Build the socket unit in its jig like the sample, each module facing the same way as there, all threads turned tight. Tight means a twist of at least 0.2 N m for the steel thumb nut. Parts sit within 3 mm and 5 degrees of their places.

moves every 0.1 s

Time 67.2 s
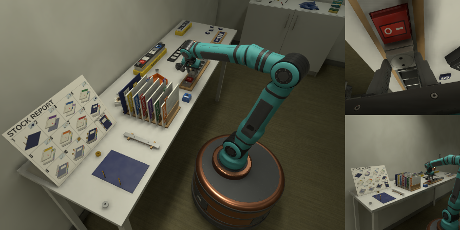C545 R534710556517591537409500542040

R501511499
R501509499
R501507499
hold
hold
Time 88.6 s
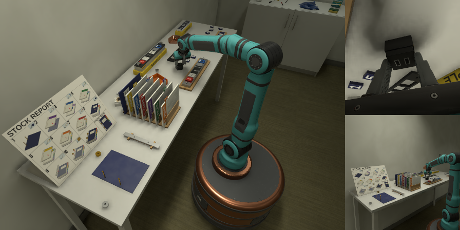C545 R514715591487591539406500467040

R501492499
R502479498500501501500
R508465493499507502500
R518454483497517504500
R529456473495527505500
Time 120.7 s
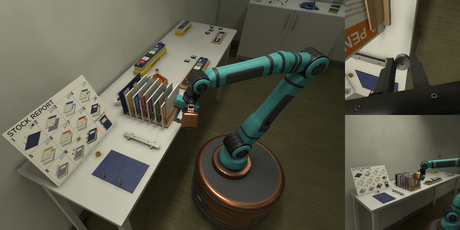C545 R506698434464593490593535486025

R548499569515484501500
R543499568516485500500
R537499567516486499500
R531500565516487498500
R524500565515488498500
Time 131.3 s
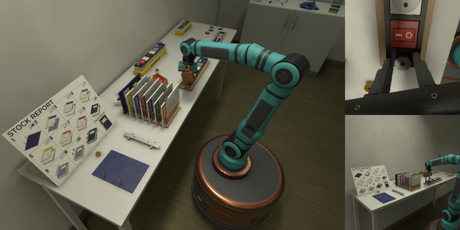C545 R524711534500600500599500483035

hold
hold
R501499499500522500465
R501499499500545500500
R501499499500563500500
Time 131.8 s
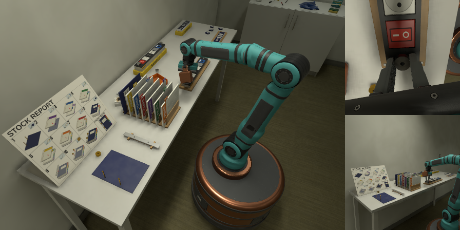C545 R524711534500600500594500466024

R501499499500569500500
R501499499500570500500
R501499499500570500500
R501499499500571500500
R501499499500571500500
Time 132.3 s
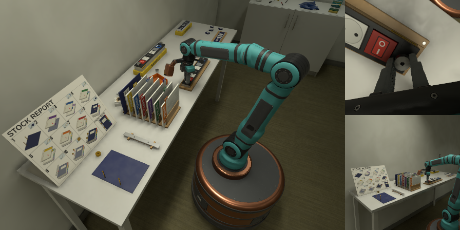C545 R524711534500600500522500402024

R501499499500571500500
R501499499500570500500
R501499499500570500500
R501499499501571500500
R501499499501571500500
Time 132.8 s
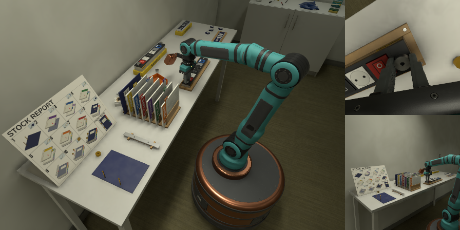C545 R524711534500600499437500423024

R501499499501571500500
R501499499500570500500
R501499499500570500500
R501499499500570500500
R501499499500571499500
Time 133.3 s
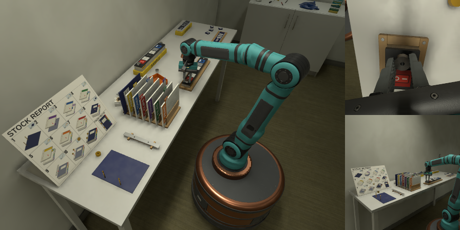C545 R524711534500600500401500513024

R501499499500571499500
R501499499500571499500
R501499499500571500500
R501499499500571500500
R500499499500570500500
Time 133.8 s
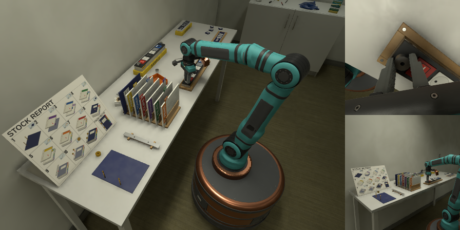C545 R524711534500600500468500595024

R500499499500570500500
R500499499500569500500
R500499499500553500500
hold
R501499499500512500500
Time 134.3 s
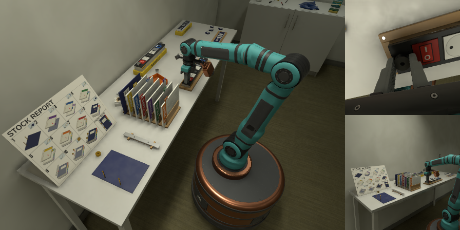C545 R524711534500600500547500588024

hold
hold
hold
R501499499500478500511
R501499499500455500500
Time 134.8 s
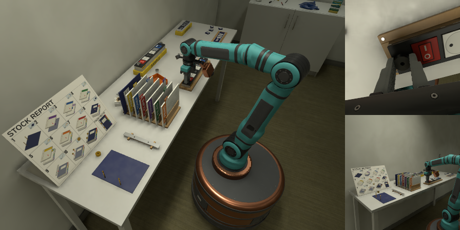C545 R524711534500600500548500588032

R500499499500438500500
R500499500500432500500
R501499500500430500500
R501498500500430500500
R501498499500430500500
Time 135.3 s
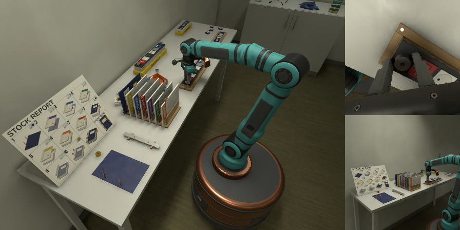C545 R524711534500600500458500591035

R501499499500430500500
R501499499500430500500
R501499499500430501500
R501499499500430501500
R501499500500430501500
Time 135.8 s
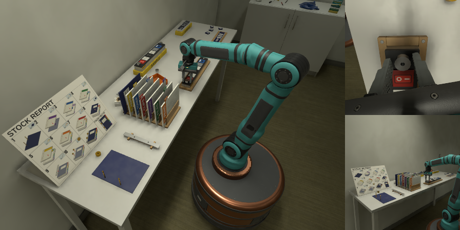C545 R524711534500600499401501513035

R501499500500430501500
R501499500500430501500
R501499499500430501500
R501499499500430500500
R501499499500430500500
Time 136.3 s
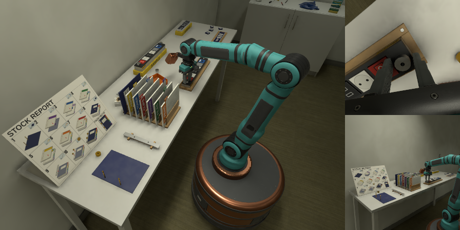C545 R524711534500600500436500423035

R500499500500430500500
R500499500499430501500
R501499500499429500500
R501499500499430500500
R501499499500430500500
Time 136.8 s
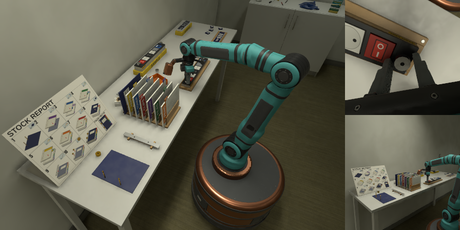C545 R524711534500600500531500405035

R501499499500430500500
R501499499500430500500
R501499500499430500500
R500499500499430500500
R500499500499430500500
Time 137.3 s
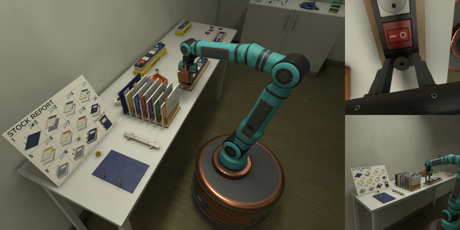C545 R524711534500600500594500466035

R500499499500446500500
R501499499500468500500
hold
R501499500500496500500
hold
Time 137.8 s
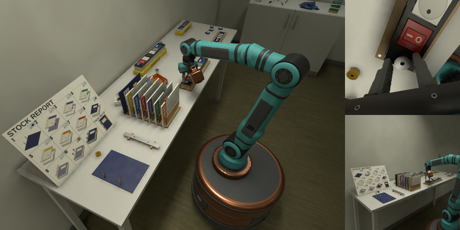C545 R524711534500600500597500523035

hold
hold
R501499499500523500465
R501499499500545500500
R501499499500563500500
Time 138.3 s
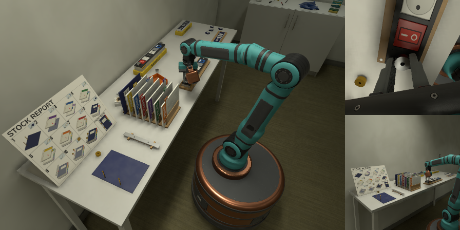C545 R524711534500600500600500495024

R501499499500568500500
R501499499500570500500
R501499499500570500500
R501500499500570500500
R501500499500570500500
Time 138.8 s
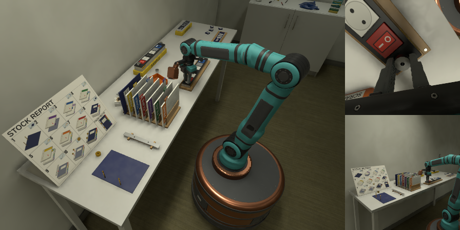C545 R524711534500600500550500413024

R501500499500570500500
R501499499500570500500
R501499499500570500500
R501499499500570500500
R501499499500570500500
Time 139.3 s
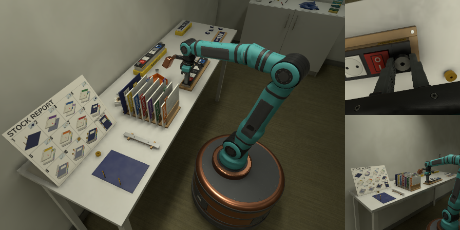C545 R524712534500600500453500411024

R501500499500570499500
R501500499500570499500
R501499499500571499500
R501499499500571500500
R501499499500570500500
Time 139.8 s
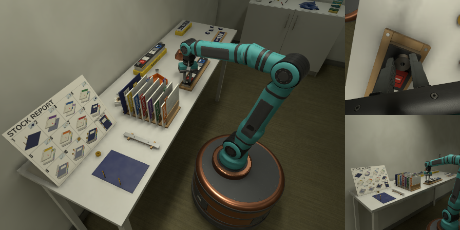C545 R524712534500600500400500493024

R501499499500570499500
R501500499500570499500
R501500499500570499500
R501499499500570499500
R501499499500570499500
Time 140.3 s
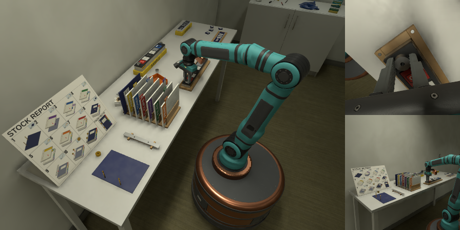C545 R524712534500600500440500580024

R501499499500570499500
R501499499500570500500
R500499499500570500500
R500500499500570500500
R500499499500554500500
